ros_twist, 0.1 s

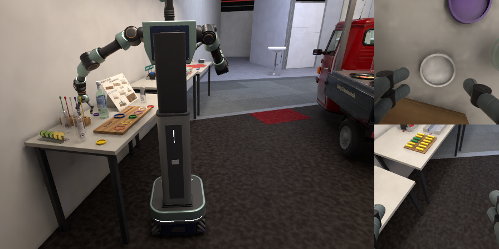R 581 -258 1296, 74 18 -64, 23 -97 0, 126, tips 0 -75 146, 12 74 147, -12 74 147. L 238 705 861, 1 0 -100, 0 -100 0, 67, tips 0 42 146, 12 -42 146, -12 -42 146. Base. Camera -1471 -56 1430, 93 -2 -38, -3 -100 -2

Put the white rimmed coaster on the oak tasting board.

right_twist: {linear: {x: 0.000, y: 0.000, z: 0.000}, angular: {x: 0.00, y: 0.00, z: 0.00}}
right_gripper: {position: 0.126}
right_thumb: {thumb_x: 0.000, thumb_y: 0.000, thumb_z: 0.000}
right_index: {index_x: 0.000, index_y: 0.000, index_z: 0.000}
right_middle: {middle_x: 0.000, middle_y: 0.000, middle_z: 0.000}
left_twist: {linear: {x: -0.002, y: 0.001, z: -0.053}, angular: {x: 0.00, y: 0.00, z: 0.00}}
left_gripper: {position: 0.068}
left_thumb: {thumb_x: 0.000, thumb_y: 0.000, thumb_z: 0.000}
left_index: {index_x: 0.000, index_y: 0.000, index_z: 0.000}
left_middle: {middle_x: 0.000, middle_y: 0.000, middle_z: 0.000}
cmd_vel: {linear: {x: 0.000, y: 0.000}, angular: {z: 0.00}}
